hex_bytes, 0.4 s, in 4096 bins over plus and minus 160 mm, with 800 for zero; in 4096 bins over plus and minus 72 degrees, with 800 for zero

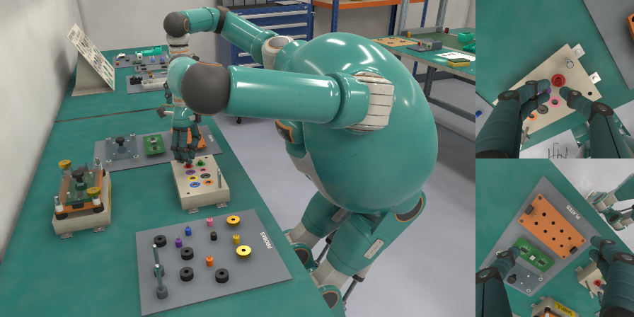R -186 407 1177, 0 100 0, 87 0 -49, 110, tips 0 -64 146, 12 63 147, -12 63 147. L -154 476 933, -3 100 -6, 41 7 91, 14, tips 0 16 145, 12 -15 147, -12 -15 147. Base. Camera 1347, -2 46 89, 100 5 0

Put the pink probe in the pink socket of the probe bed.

8008008008008008002148008008008008008008008008005264D87E57FC7F6800E36800800800800800800800800800800800800
